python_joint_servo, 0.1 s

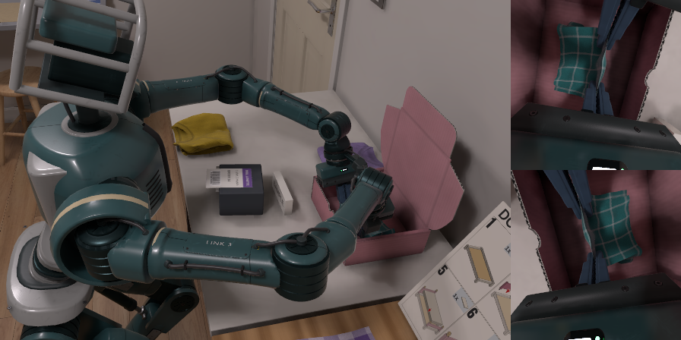R joints 94 27 -101 73 -77 63 -48, 591 -86 33, 16 32 -94, 99 0 17, 3. L joints 89 15 -92 67 96 -66 -41, 587 -5 35, 15 -34 -93, -99 -1 -16, 3. Torso joints 254. Base. Camera 137 -807 830, 20 76 -61, 97 -23 3
right.servo_j([1.641, 0.466, -1.758, 1.276, -1.345, 1.098, -0.839])
right.gripper.move(0.003)
left.servo_j([1.555, 0.257, -1.613, 1.161, 1.675, -1.154, -0.712])
left.gripper.move(0.003)
torso.move(0.254)
base.move(0.000, 0.000, 0.000)

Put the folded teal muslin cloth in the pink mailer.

right.servo_j([1.643, 0.471, -1.759, 1.289, -1.348, 1.096, -0.831])
right.gripper.move(0.013)
left.servo_j([1.559, 0.253, -1.614, 1.155, 1.679, -1.168, -0.713])
left.gripper.move(0.018)
